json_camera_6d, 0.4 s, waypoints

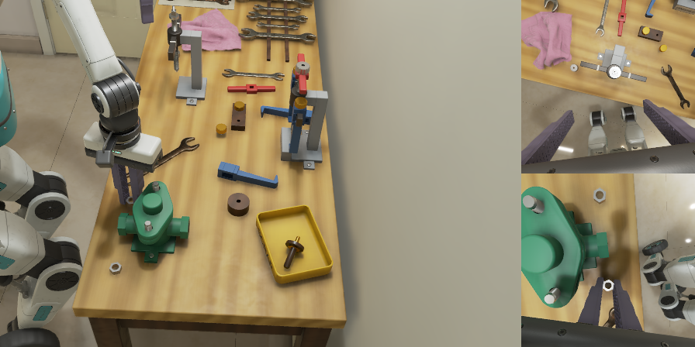R -255 49 1083, -7 68 73, -96 -25 13, 18. L -259 -372 1179, -7 68 73, 37 70 -62, 128. Base. Camera 863, 7 -68 -73
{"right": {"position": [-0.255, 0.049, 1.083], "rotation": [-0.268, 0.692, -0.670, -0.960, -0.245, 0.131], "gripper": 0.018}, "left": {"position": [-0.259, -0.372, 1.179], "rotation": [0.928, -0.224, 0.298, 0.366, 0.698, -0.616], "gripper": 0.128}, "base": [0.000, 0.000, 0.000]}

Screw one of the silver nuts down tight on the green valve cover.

{"right": {"position": [-0.242, 0.004, 1.030], "rotation": [0.023, 0.733, -0.680, -0.997, -0.031, -0.066], "gripper": 0.000}, "left": {"position": [-0.260, -0.372, 1.179], "rotation": [0.928, -0.224, 0.298, 0.366, 0.698, -0.616], "gripper": 0.128}, "base": [0.000, 0.000, 0.000]}
